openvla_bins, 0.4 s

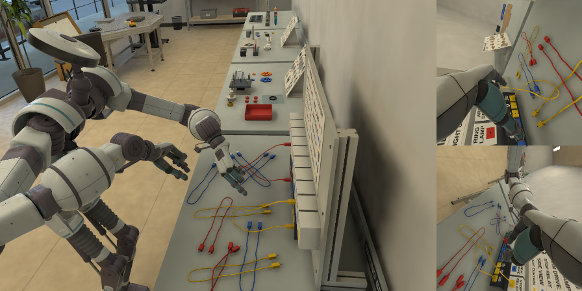R -119 93 1224, 69 64 32, 14 -56 82, 9, tips 21 37 154, 23 79 155, 9 54 92. L 96 142 1363, 69 65 32, 1 -45 89, 85, tips 21 14 152, 22 -129 153, 8 -54 93. Base. Camera 1830, -6 -86 -50

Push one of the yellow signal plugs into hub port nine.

128 128 128 128 128 128 18 128 128 128 128 128 128 128 128 128 171 161 140 128 128 128 182 128 128 128 128 128 128 128 128 128 128 128 128
